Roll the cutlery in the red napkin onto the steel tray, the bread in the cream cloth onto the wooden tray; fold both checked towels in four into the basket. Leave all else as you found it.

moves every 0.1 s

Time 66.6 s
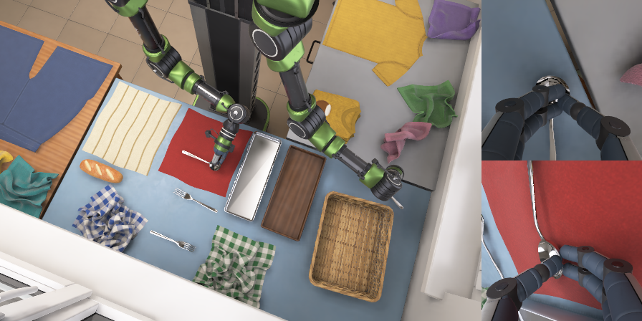C577 R481812322476588460546547576000t500493643i512507645m488507645e433762407 L645809303512599510578485561000t500504645i512495646m488495646e560752345

R499499501t500498500i500502500m500502500
R499498501i500502500m500502500
hold
Rt500497500i500503500m500503500
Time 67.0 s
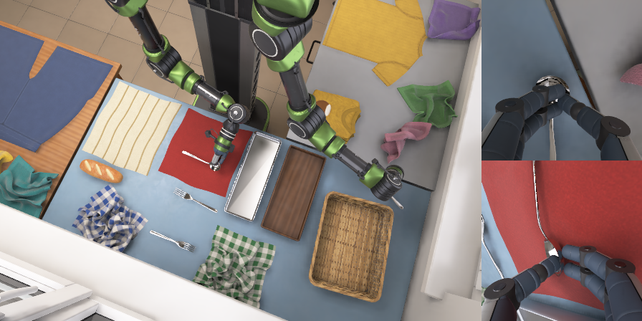C577 R481812322476588460546547576001t500491643i512509645m488509645e433762407 L645809303512599510578485561000t500504645i512495646m488495646e560752345

Rt500498500m500502500
Rt500498500i500503500m500503500
R500499502t500497502i500504501m500504501
Rt500493502i500506501m500506501
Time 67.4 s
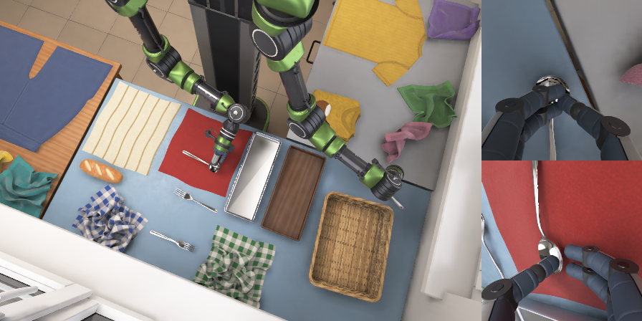C577 R481812322476588460546547576007t500488643i512512645m488512645e433762407 L645809303512599510578485561000t500504645i512495646m488495646e560752345

Rt500493502m500506501
R499499501i500504501
Rt500497501
Rt500496500i500504500m500504500
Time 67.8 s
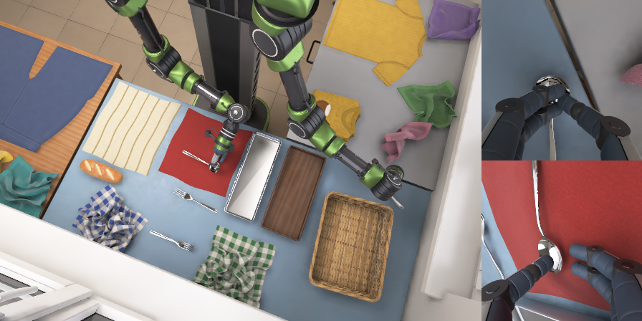C577 R481812322476588460546547576019t500482645i512517646m488517646e432762408 L645809303512599510578485561000t500504645i512495646m488495646e560752345

R500499501
hold
R500498501t500499500
Rt500497500i500503500m500503500
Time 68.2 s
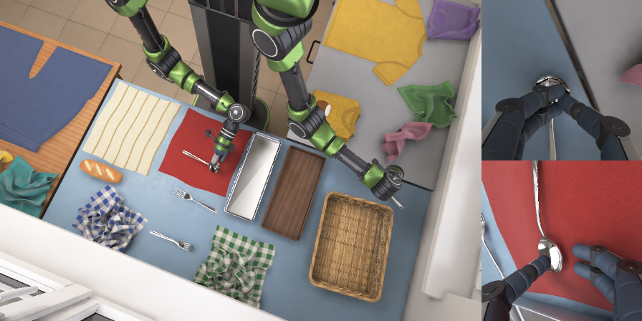C577 R481811322476588460546547576025t500479645i512520646m488521646e432762408 L645809303512599510578485561000t500504645i512495646m488495646e560752345

hold
Rt500497500i500503500m500503500
R499496501
R499493500
